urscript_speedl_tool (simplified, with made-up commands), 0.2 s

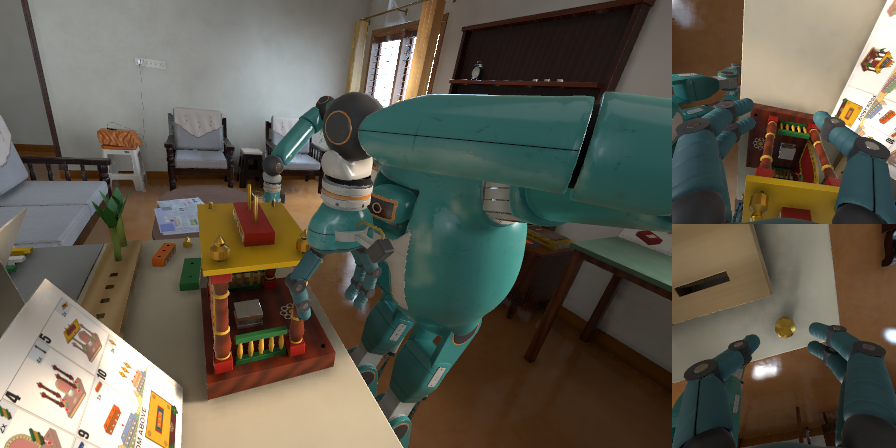R -185 483 1053, 0 100 0, -14 0 99, 54, tips 0 -36 146, 12 35 147, -12 35 147. L 25 265 356, 0 100 1, -84 0 -54, 66, tips 0 42 145, 12 -41 147, -12 -41 147. Base. Camera 539, 5 38 92, 99 -12 0

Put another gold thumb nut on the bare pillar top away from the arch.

right: speedl(in_tool([0.004, -0.007, 0.077, 0.00, 0.00, 0.00]), a=5)
right: rq_move(162)
right: set_thumb([0.000, 0.009, 0.000])
right: set_index([0.000, -0.008, 0.000])
right: set_middle([0.000, -0.008, 0.000])
left: speedl(in_tool([0.000, 0.000, 0.000, 0.00, 0.00, 0.00]), a=5)
left: rq_move(121)
left: set_thumb([0.000, 0.000, 0.000])
left: set_index([0.000, 0.000, 0.000])
left: set_middle([0.000, 0.000, 0.000])
set_base([0.000, 0.000, 0.00])
